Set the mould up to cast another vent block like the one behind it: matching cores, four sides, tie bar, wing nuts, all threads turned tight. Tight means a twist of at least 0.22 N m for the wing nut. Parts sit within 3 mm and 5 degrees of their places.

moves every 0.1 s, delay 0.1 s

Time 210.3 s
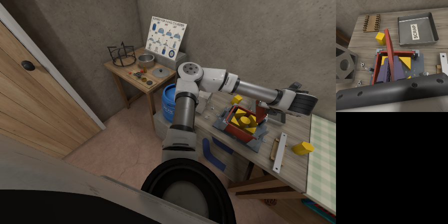C552 R626613347533570563588501452009e520563338

R529539473500515500500
R518536483500510500500
R509529492
R503516498
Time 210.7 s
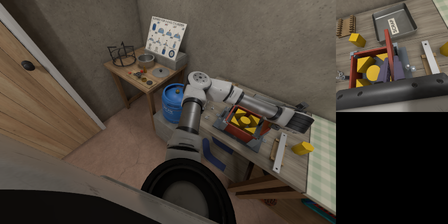C552 R638627336546570554576501435009e528572337

R501506499500501500500
hold
hold
hold
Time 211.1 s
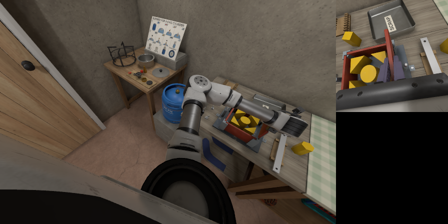C552 R639632335547570554575501434009e529574337

R499500500500499499500
R499502499
R499504499
R500506500
R500508500
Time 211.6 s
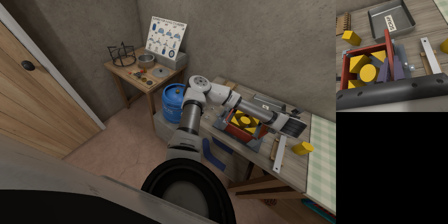C552 R639632335547570554575500434009e528575337

R500510500
R500513500
R500517500e502507499
R500520500e503508499
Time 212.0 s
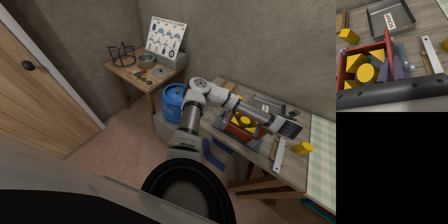C552 R639637335547570554575500434009e529577337

R500522500e503509499
R500522500
R500521501
R500515501
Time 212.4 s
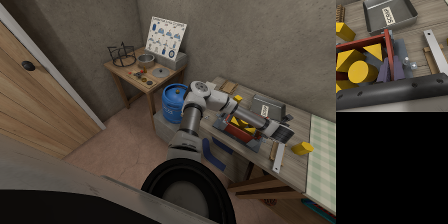C552 R639646335547570554575500434009e530582337

R500511501
R500507500
R500505500
hold
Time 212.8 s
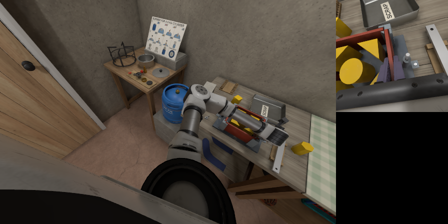C552 R639651335547570554575500434009e530585336

hold
R500501500500499500510
R500501501500499500505
hold
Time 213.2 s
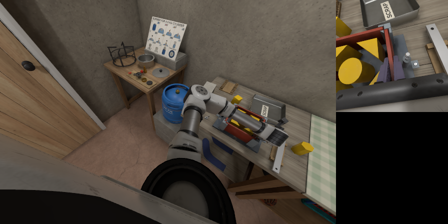C552 R639651335547570554576500435009e530585336

hold
hold
hold
hold
R500500499
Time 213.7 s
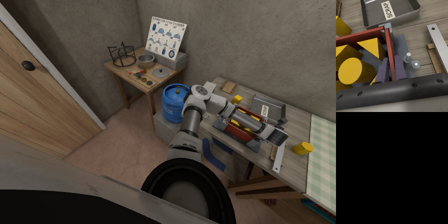C552 R639651335546570554576500435014e530585336

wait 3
R500491500
R500481500
R500473500
R499471500
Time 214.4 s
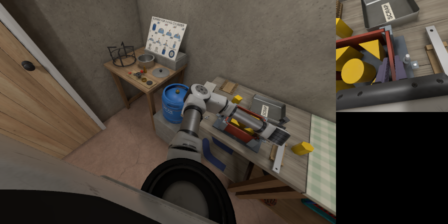C552 R639648335546570554576500435014e530584336

R500464500
R500455501500500500533e495471501
R500445500e495465500
R500439499
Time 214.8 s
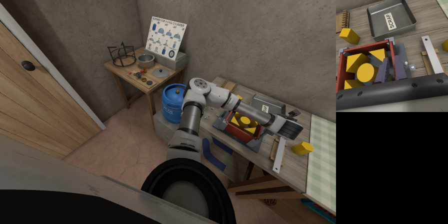C552 R639633335546570554576500435014e529575337

R500443498
R500453495500501500500
R503469482
R507485467501500500500
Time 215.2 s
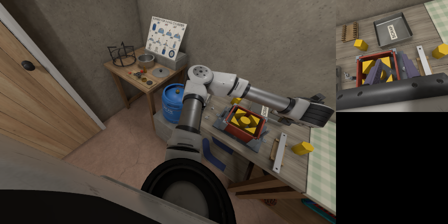C552 R639611334547570554576500435047e527563336

R512502453502500499500
R515516447
R517529448501500499500
R519538453501500499500
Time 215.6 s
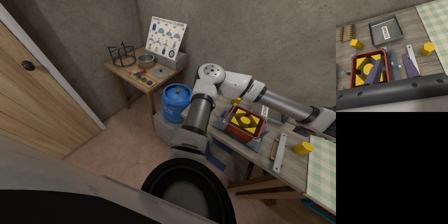C552 R643609318548569555575500434047e537562333

R520547464502500499500
R520553475
R519555488e525528487
R517552497500500499500e518526490
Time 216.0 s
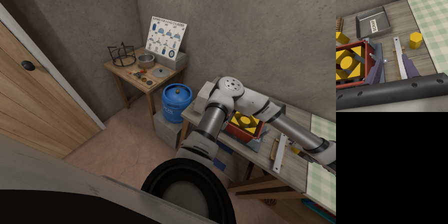C552 R650627302548567557575501434047e553571326

R513542504
R509530505
R504514505
hold
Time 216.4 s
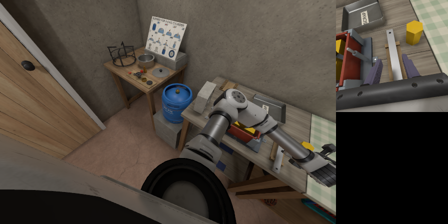C552 R656643302549566557576501434047e559580323

R500500500
hold
R500500500
R502505502
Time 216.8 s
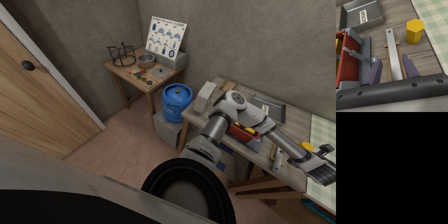C552 R656646302549566557575501434047e559581323

R505514505
R508524507
R509528509
R508526508
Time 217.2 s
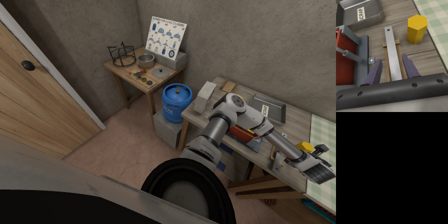C552 R659652305549566557575501434047e559584322

R506520507
R503513505
R501506502
hold
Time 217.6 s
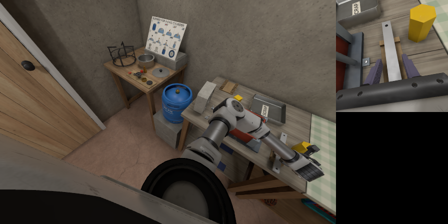C552 R661660307549566557575501434047e560589321

hold
R501500500500501500460
R501500500500500500460
R500500501500500500460
R500500500500500500460
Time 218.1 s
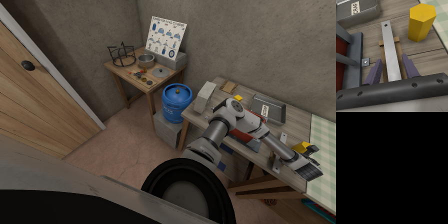C552 R661660307549566556575501434045e560589321

R500500500500500500469
hold
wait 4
R500487500
R499473500500501500500e498481504
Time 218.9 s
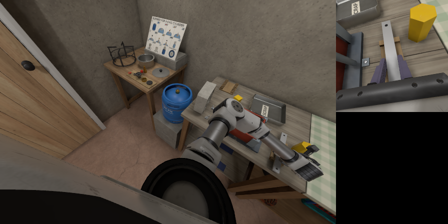C552 R661660307549566556575501434027e560589321

R498454502500502500500
R496442504501504500500
R495434507501507500500
R493433509500510500500
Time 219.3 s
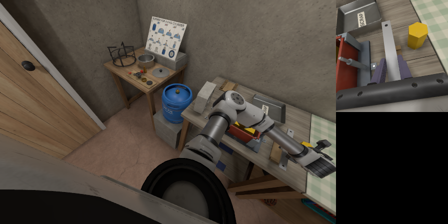C552 R660645308550567555573501432027e557580324

R490436512500513500500e464459517
R487439515500516500500
R484443518500520500500
R482446520500522500500
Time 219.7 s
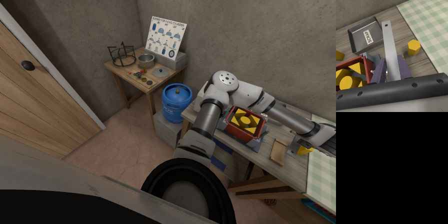C552 R656619312559567545560501420027e544564330

R480452522500525500500
R478456523500527500500
R476461525500529500500
R475464526500530500500
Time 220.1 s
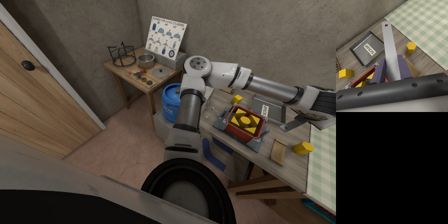C552 R648599321570567523530501405027e521555336

R474469527500530500500
R473474527500530500500
R471479528499532500500
R470484529499533500500
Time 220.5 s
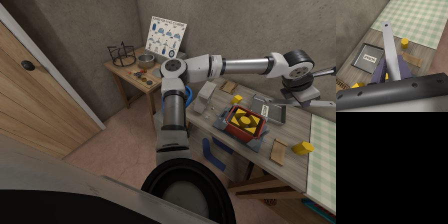C552 R638586331573568493489502401027e505561338

R469491529499533499500
R470499527499532500500
R476514521499525500500
R485529514500516500500
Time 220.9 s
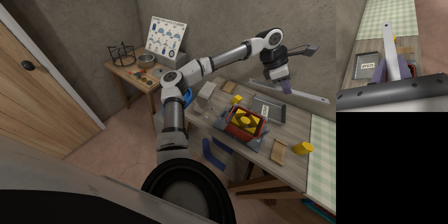C552 R626581343563568462447501415027e507572340

R493548507500508501500
R498560503
R500569501
R501570500
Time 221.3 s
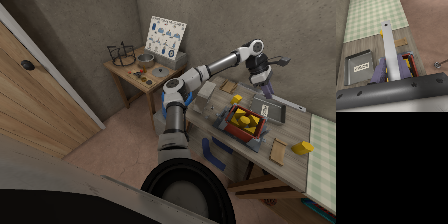C552 R622598347556568452434501425027e509582340

R500568500499499500500
R500563500
R500551500
R500536500
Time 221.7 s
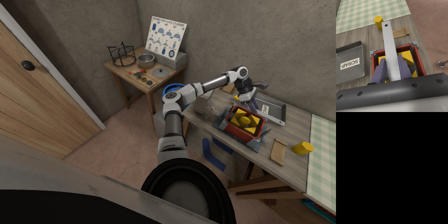C552 R622625347556567452435500424027e506597338

R500519501
R500506500
hold
hold
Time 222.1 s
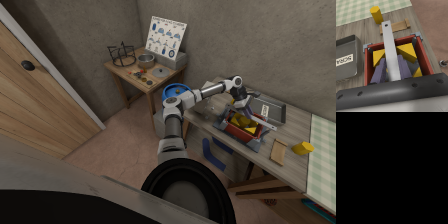C552 R622636347556568452435500424027e507602336

hold
hold
R500500499
R500502498500500499500
R500505498
